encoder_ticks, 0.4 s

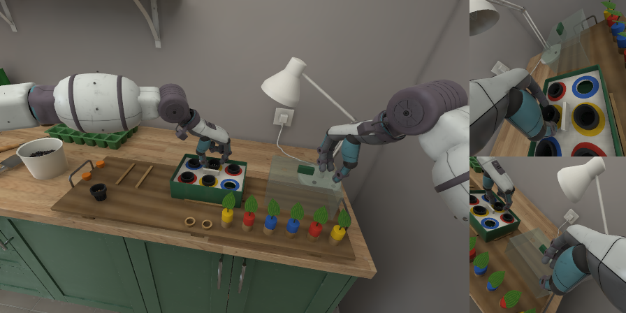R joints 118 78 -63 110 90 -77 14, 672 -413 1144, -1 0 -100, 94 34 -1, 25, tips 21 35 153, 34 81 154, 9 81 154. L joints 131 29 -96 94 90 -50 6, 794 -75 1029, 10 2 -99, -49 87 -3, 22, tips 21 -30 153, 22 -88 154, 9 -55 78. Torso joints 383. Base. Camera 171 -193 1488, 82 6 -56, 13 -99 8
3386,2930,1334,3303,3067,1172,2205,25,21,35,153,34,81,154,9,81,154,3542,2381,951,3122,3068,1483,2111,22,21,-30,153,22,-88,154,9,-55,78,383,0,0,2048

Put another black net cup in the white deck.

3386,2930,1334,3303,3067,1173,2205,25,21,35,153,34,81,154,9,81,154,3540,2381,947,3130,3050,1486,2123,6,22,-33,153,22,-84,154,9,-55,79,383,0,0,2048
